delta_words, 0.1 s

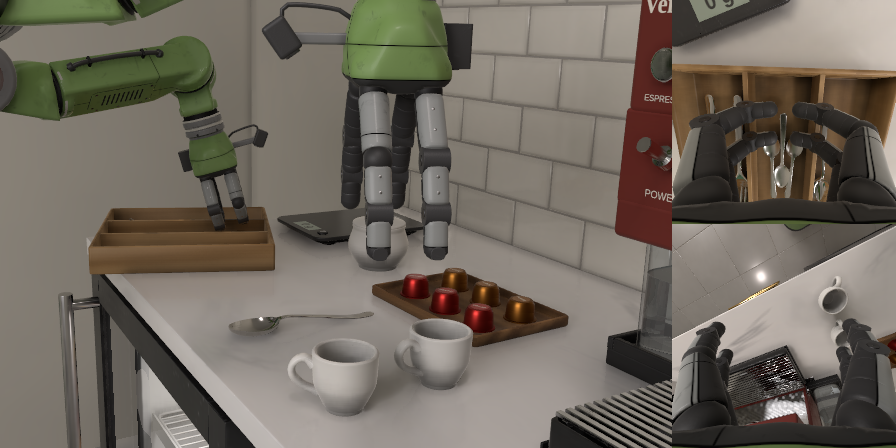R 41 127 558, 0 100 0, -10 0 99, 126, tips 18 -74 147, 18 74 147, -18 74 147, -18 -74 147. L -154 302 1210, 26 96 4, 15 0 -99, 14, tips 18 15 131, 18 -14 130, -18 -15 130, -18 15 131. Camera 340, 1 24 97, 100 -2 0

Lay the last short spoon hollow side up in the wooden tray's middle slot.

R right 0 L right 0 open 3t500501500i500499500m500499500r500501500
